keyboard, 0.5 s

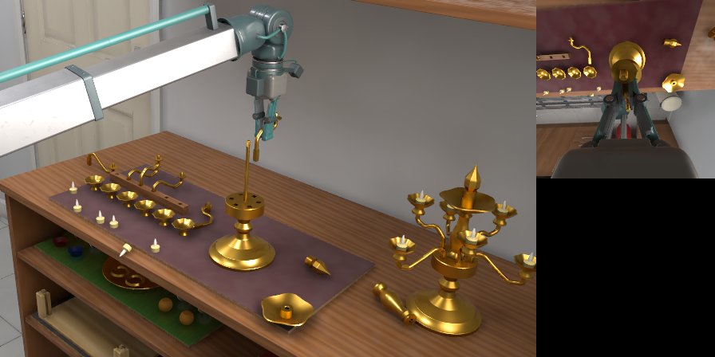R 20 432 1208, 1 100 2, 76 0 -64, 7. Base. Camera 721, 3 41 91, 100 -7 0

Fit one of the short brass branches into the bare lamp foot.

> d1 f30 s2 j1 x7
